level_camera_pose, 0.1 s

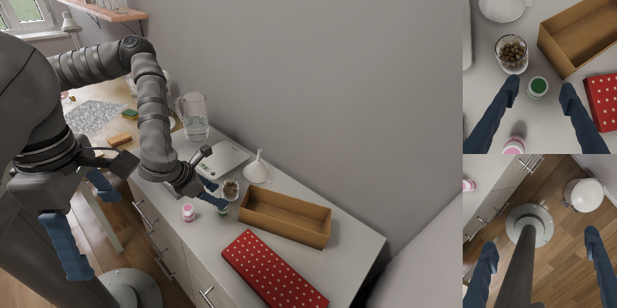R -214 342 208, 0 100 0, 9 0 -100, 124. L -29 557 464, 55 79 26, 44 0 -90, 60. Camera 657, 2 64 77, 100 -2 0
R447585302500600500509500400124 L493639366555579526544500410060

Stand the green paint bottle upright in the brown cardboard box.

L493643366555579526544500410060
